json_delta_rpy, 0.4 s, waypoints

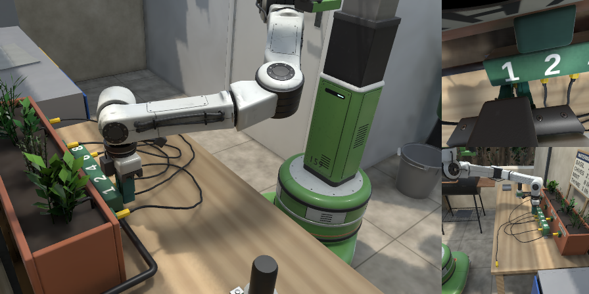R 861 97 45, 0 0 -100, 0 -100 0, 12. Base. Camera 1109 761 613, -52 -67 -53, -80 59 5

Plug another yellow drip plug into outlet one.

{"arm": {"position": {"x": 1.1, "y": -0.2, "z": 0.6}, "rotation": {"roll": 0.0, "pitch": 0.0, "yaw": 0.1}, "grip": 0.28}, "base": {"forward": -0.5, "left": 0.0, "turn_left": 0.0}}
